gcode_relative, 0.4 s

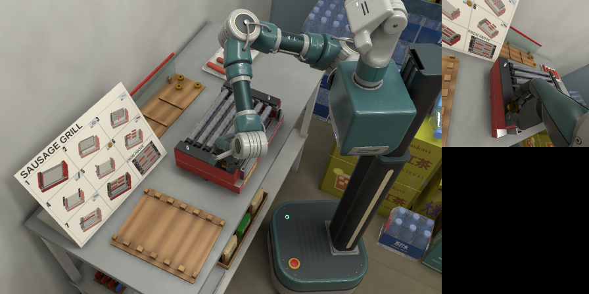R 425 51 128, 0 0 -100, 43 -90 0, 25, tips 16 27 125, 22 67 126, 4 67 125, -13 63 122, -27 65 109. Base. Camera 479 815 1196, -3 -61 -79, -100 4 1

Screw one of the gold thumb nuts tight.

G91 G1 X0.1 Y0.1 Z0.2 A-0.2 B-0.5 C45.5 S37.4
M100 (thumb) -1.2 -5.5 -1.1
M100 (index) 0.0 5.1 -0.8
M100 (middle) 0.0 5.6 -0.1
M100 (ring) 0.0 10.2 0.0
M100 (little) 0.0 9.7 0.0
